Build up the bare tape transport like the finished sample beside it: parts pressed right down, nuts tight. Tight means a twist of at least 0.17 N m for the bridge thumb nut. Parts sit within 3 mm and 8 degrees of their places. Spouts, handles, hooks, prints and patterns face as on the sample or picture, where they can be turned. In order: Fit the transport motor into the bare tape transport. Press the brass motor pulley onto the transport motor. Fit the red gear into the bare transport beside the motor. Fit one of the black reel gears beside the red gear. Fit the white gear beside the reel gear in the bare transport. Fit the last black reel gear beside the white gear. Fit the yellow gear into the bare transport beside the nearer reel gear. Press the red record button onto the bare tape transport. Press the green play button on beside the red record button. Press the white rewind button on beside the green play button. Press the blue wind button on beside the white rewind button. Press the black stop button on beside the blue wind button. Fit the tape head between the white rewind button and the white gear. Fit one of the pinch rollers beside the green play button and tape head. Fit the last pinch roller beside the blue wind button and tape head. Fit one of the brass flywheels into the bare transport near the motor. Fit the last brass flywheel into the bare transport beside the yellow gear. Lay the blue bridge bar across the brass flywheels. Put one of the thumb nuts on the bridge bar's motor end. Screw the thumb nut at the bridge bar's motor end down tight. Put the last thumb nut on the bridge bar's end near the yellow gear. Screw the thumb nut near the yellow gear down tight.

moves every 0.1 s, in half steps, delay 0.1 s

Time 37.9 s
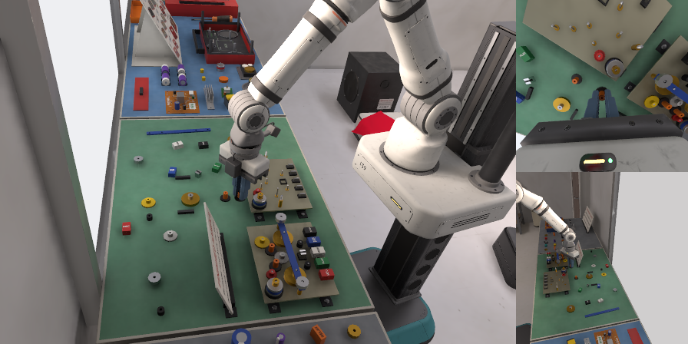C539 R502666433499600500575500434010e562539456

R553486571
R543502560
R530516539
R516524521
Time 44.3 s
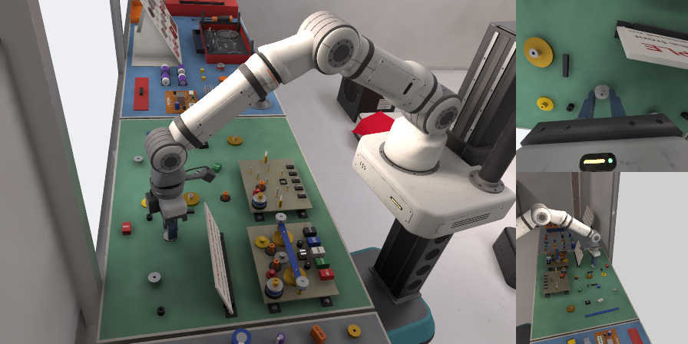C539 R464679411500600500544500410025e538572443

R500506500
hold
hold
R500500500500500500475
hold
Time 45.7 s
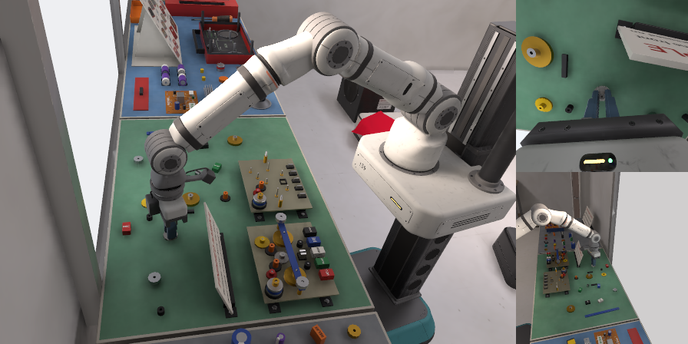C539 R464679411500600500545500410010e537572442

R521446517
R538436532500502500500
R556434543500504500500
R570440555500506500500
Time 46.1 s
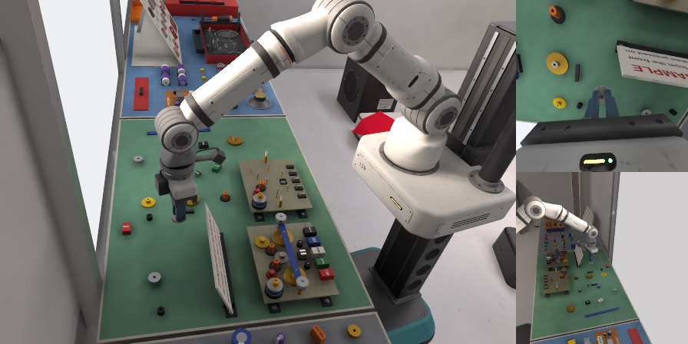C539 R470667416499600500543500410010e543562446

R578450564499506498500
R582468567501504497500
R582484567502504499500
R582494567502506499500
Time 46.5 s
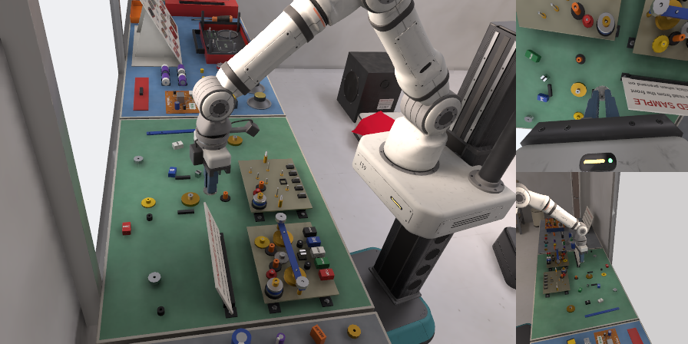C539 R487658430500600500540500408010e556545454

R582500569499506498500
R582506567499506498500
R581512565500506500500
R577518560502506499500
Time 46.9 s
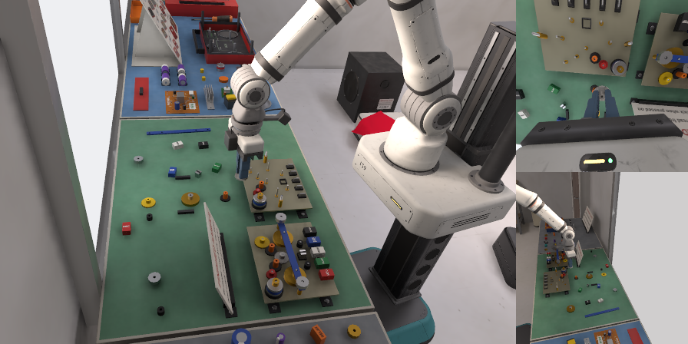C539 R505658445500600499535500406010e567535462

R568524555
R551526543502502499500
R537526530500502500500
R520526515
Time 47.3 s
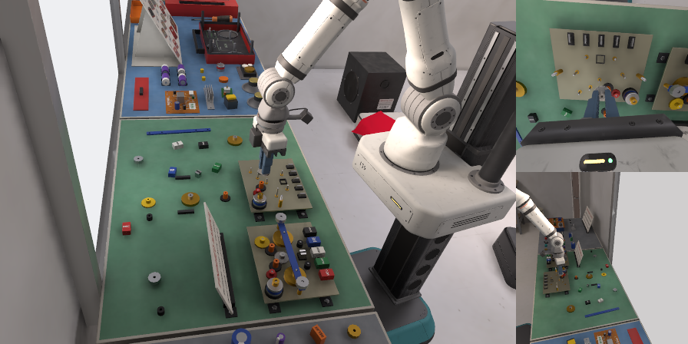C539 R518664455500600500533500406010e573531467

R508524508
R501518502
R500510500
R500504500
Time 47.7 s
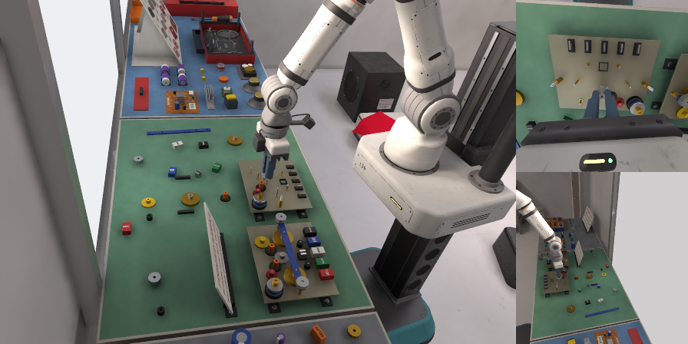C539 R519668457500600500532500405010e571532468

R500502500
hold
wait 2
R500502500
R502506499
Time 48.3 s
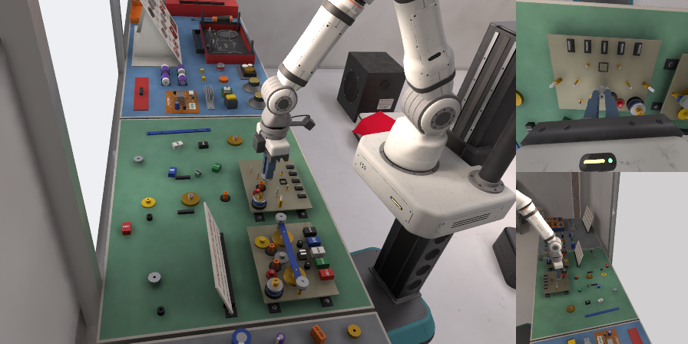C539 R519669457500600500532500405010e570532468

R502508499
R500510500
R500510500
R500510500
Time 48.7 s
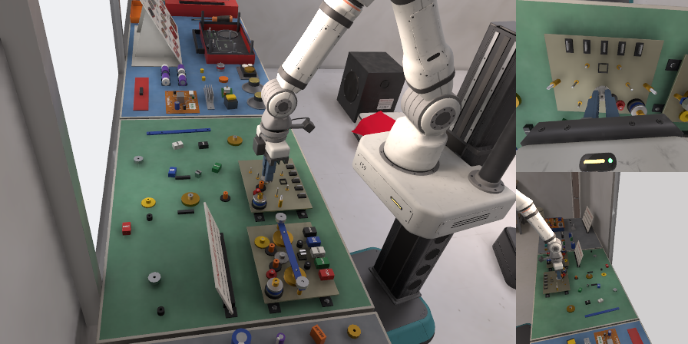C539 R520671457500600500532500405010e569533467

R500510500
R500510500
R500510500
R500510500500500500510
